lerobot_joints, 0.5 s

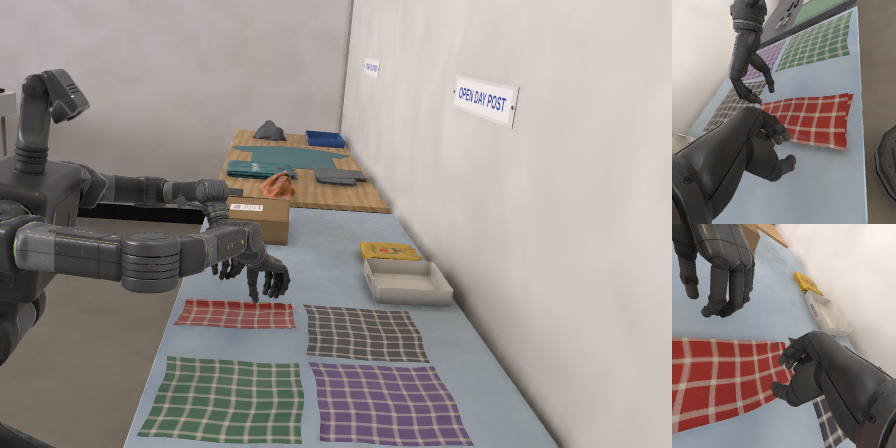R joints 102 25 -98 90 86 -41 16, 558 33 76, 1 12 -99, 60 79 10, 30, tips 15 25 124, 21 69 125, 4 70 125, -12 69 122, -28 72 109. L joints 70 60 -56 117 88 -64 -1, 448 165 76, -7 -10 -99, -58 81 -4, 25, tips 15 -29 123, 21 -68 125, 4 -70 125, -13 -70 122, -27 -73 109. Torso joints 199. Base. Camera 522 -1368 674, 14 95 -28, 99 -11 10
{"right_j1.pos": 101.9, "right_j2.pos": 25.5, "right_j3.pos": -97.7, "right_j4.pos": 90.2, "right_j5.pos": 85.7, "right_j6.pos": -41.2, "right_j7.pos": 16.5, "right_grip.pos": 31, "right_thumb_x.pos": 14.9, "right_thumb_y.pos": 24.8, "right_thumb_z.pos": 124.2, "right_index_x.pos": 20.6, "right_index_y.pos": 69.3, "right_index_z.pos": 124.9, "right_middle_x.pos": 3.9, "right_middle_y.pos": 69.5, "right_middle_z.pos": 125.1, "right_ring_x.pos": -12.3, "right_ring_y.pos": 69.5, "right_ring_z.pos": 121.6, "right_little_x.pos": -27.9, "right_little_y.pos": 71.6, "right_little_z.pos": 109.0, "left_j1.pos": 69.6, "left_j2.pos": 59.6, "left_j3.pos": -56.4, "left_j4.pos": 117.0, "left_j5.pos": 88.4, "left_j6.pos": -64.5, "left_j7.pos": -0.9, "left_grip.pos": 26, "left_thumb_x.pos": 15.4, "left_thumb_y.pos": -29.0, "left_thumb_z.pos": 123.2, "left_index_x.pos": 21.1, "left_index_y.pos": -67.9, "left_index_z.pos": 124.9, "left_middle_x.pos": 3.9, "left_middle_y.pos": -69.9, "left_middle_z.pos": 124.6, "left_ring_x.pos": -12.6, "left_ring_y.pos": -70.1, "left_ring_z.pos": 121.8, "left_little_x.pos": -27.3, "left_little_y.pos": -72.7, "left_little_z.pos": 109.3, "t1.pos": 198.8, "forward.pos": 0.0, "left.pos": 0.0, "turn_left.pos": 0.0}

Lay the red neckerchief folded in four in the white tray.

{"right_j1.pos": 103.6, "right_j2.pos": 32.0, "right_j3.pos": -101.1, "right_j4.pos": 104.8, "right_j5.pos": 67.2, "right_j6.pos": -44.5, "right_j7.pos": 50.3, "right_grip.pos": 32, "right_thumb_x.pos": 15.1, "right_thumb_y.pos": 24.8, "right_thumb_z.pos": 124.3, "right_index_x.pos": 20.6, "right_index_y.pos": 68.9, "right_index_z.pos": 124.9, "right_middle_x.pos": 3.9, "right_middle_y.pos": 69.1, "right_middle_z.pos": 125.1, "right_ring_x.pos": -12.2, "right_ring_y.pos": 69.0, "right_ring_z.pos": 121.6, "right_little_x.pos": -27.9, "right_little_y.pos": 71.3, "right_little_z.pos": 109.0, "left_j1.pos": 69.6, "left_j2.pos": 54.5, "left_j3.pos": -58.4, "left_j4.pos": 116.4, "left_j5.pos": 73.5, "left_j6.pos": -63.3, "left_j7.pos": 21.5, "left_grip.pos": 31, "left_thumb_x.pos": 15.3, "left_thumb_y.pos": -24.3, "left_thumb_z.pos": 124.4, "left_index_x.pos": 21.2, "left_index_y.pos": -69.5, "left_index_z.pos": 125.6, "left_middle_x.pos": 3.9, "left_middle_y.pos": -69.2, "left_middle_z.pos": 124.9, "left_ring_x.pos": -12.6, "left_ring_y.pos": -69.7, "left_ring_z.pos": 121.8, "left_little_x.pos": -27.2, "left_little_y.pos": -71.8, "left_little_z.pos": 109.3, "t1.pos": 200.1, "forward.pos": -0.1, "left.pos": 0.0, "turn_left.pos": 0.0}
